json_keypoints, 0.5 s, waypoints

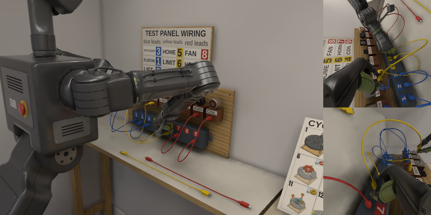R 565 6 70, 68 7 -73, -8 100 1, 16, tips 17 26 124, 15 70 126, 7 43 71, -10 41 61, -22 40 55. L 501 158 221, 66 26 -71, -37 93 -1, 5, tips 15 -32 124, 16 -59 126, 6 -45 64, -10 -43 56, -22 -42 52. Base. Camera -296 -762 509, 70 66 -27, 69 -73 1
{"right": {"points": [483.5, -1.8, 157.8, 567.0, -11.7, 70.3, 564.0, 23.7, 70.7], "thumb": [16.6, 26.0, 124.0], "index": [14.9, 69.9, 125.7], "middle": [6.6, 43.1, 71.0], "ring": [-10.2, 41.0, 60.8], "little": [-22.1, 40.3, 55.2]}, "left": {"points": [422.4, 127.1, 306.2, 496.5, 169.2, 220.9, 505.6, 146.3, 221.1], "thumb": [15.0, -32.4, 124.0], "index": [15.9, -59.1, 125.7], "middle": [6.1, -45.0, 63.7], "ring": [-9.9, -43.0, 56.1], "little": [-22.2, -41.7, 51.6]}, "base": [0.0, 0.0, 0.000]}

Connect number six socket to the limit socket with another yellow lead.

{"right": {"points": [460.2, -4.2, 182.4, 543.6, -13.9, 94.8, 540.6, 21.1, 95.2], "thumb": [15.2, 25.8, 124.3], "index": [14.9, 68.9, 125.8], "middle": [6.6, 43.4, 73.8], "ring": [-10.2, 39.6, 65.6], "little": [-21.4, 39.3, 59.1]}, "left": {"points": [422.3, 127.0, 306.2, 497.2, 167.1, 220.9, 504.7, 148.3, 221.1], "thumb": [15.9, -39.3, 122.1], "index": [16.7, -51.0, 123.5], "middle": [6.0, -45.0, 63.8], "ring": [-9.9, -43.1, 55.7], "little": [-21.8, -41.7, 51.7]}, "base": [0.1, 0.2, 0.000]}
